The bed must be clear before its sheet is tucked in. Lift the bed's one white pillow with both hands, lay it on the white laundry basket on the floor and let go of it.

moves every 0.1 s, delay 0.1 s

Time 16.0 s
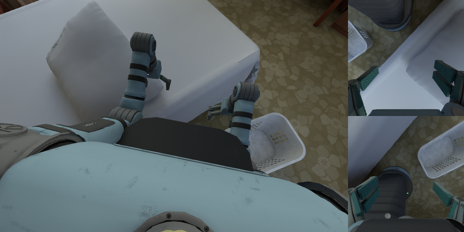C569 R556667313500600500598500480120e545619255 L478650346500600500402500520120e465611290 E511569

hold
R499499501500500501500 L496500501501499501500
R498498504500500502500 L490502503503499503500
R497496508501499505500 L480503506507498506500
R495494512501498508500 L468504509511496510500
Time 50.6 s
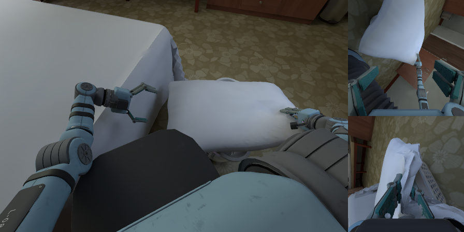C558 R644663357498570571530568433018e605589286 L478625345588547511533424556120e440588280 E474557

R520501489497507496500 L498484496499504497500
R512500494498505498500 L499490496499502498500
R506500497
R503500499500502499500 L500499499500501499500
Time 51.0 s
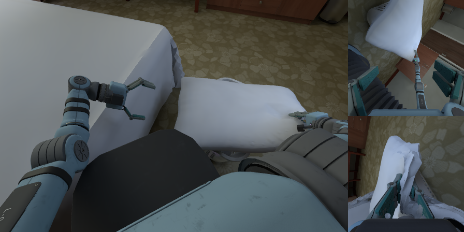C558 R650663353504573568527565429018e606588285 L477620344589545508533424556120e439587281 E474557

R502500501500502499500
R501500501500502499500
hold
R501499500
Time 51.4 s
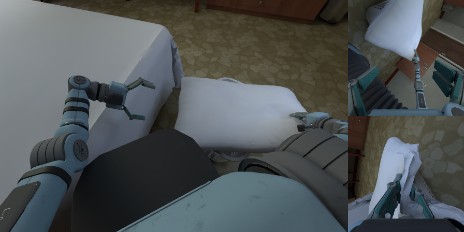C558 R650663353505573568527565429018e606588285 L477620344590544507533424556120e439586281 E474557

hold
hold
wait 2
R502500501
hold
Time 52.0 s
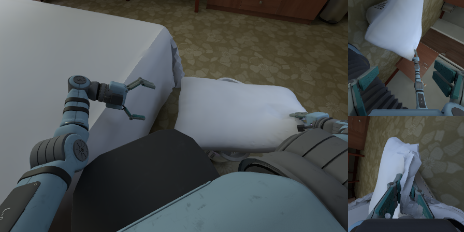C558 R650663353505573568527565429018e606588285 L477620344590544507533424556120e439586281 E474557

hold
hold
hold
R503501500500502500540
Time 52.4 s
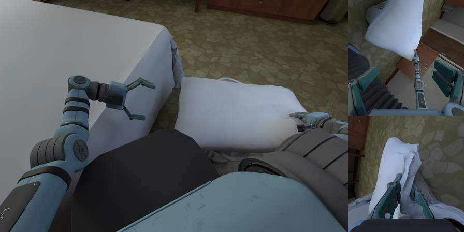C558 R650663353505573568527565429018e606588285 L477620344590544507533424556120e439586281 E474557

R505501500499503499540
R505501500499503498540
R504501500499503499540
R504501500499503499540
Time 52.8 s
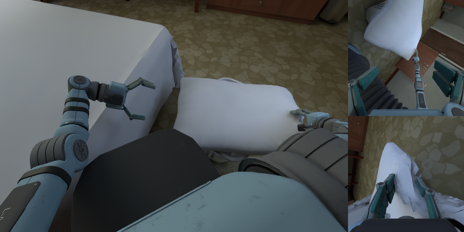C558 R652664353508574567526563427070e605589287 L477620344590544507533424556120e439586281 E474557

R503501500498503499540
R503501499498503499531
R504501499499503499500
R504501499499503499500
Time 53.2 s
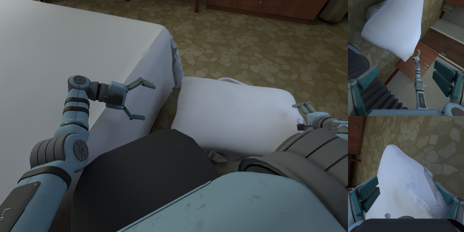C558 R653665353512575565523561425120e605589287 L477620344590544507533424556120e439586281 E474557

R505501498498503499500
R508500497498504498500
R513498495498506497500
R523496491498509494500
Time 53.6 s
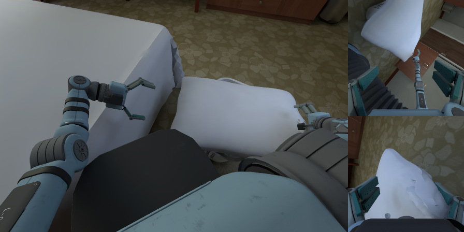C558 R657665352518576562520559422120e605588287 L477620344590544507533424556120e439586281 E474557

R532493488498511492500
R535488486497511492500
R534483486497510492500
R532479489497509493500
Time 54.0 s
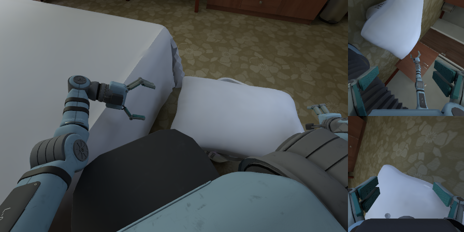C558 R673659346538575554514554417120e606586287 L477620344590544507533424556120e439586282 E474557

R529475493496507494500
R524472496496504494500
R520471498496502495500
R515477499497502497500
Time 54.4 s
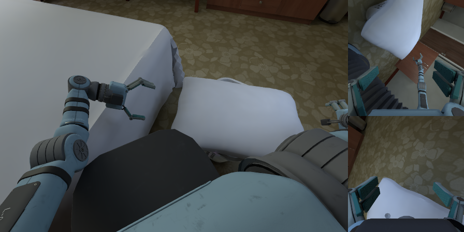C558 R682648344545575548513548413120e609579288 L477620344590544507533424556120e439586282 E474557

R509485500498501498500
R504492501
hold
hold
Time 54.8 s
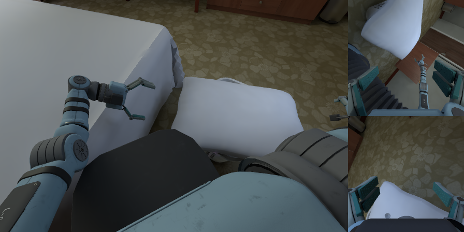C558 R684644344547575547513546412120e610577289 L477620344590544507533424556120e439586282 E474557

hold
hold
hold
hold
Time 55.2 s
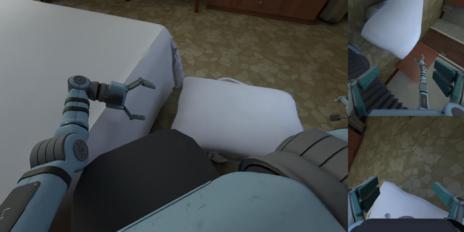C558 R684644344547575547513546412120e610577289 L477620344590544507533424556120e439586281 E474557

hold
hold
hold
hold
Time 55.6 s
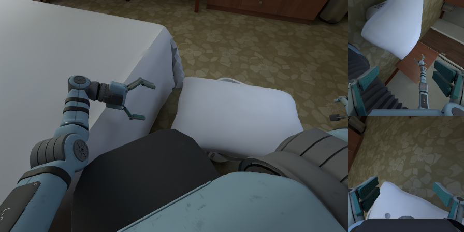C558 R684644344547575547513546412120e610577289 L477620344590544507533424556120e439586281 E474557

done
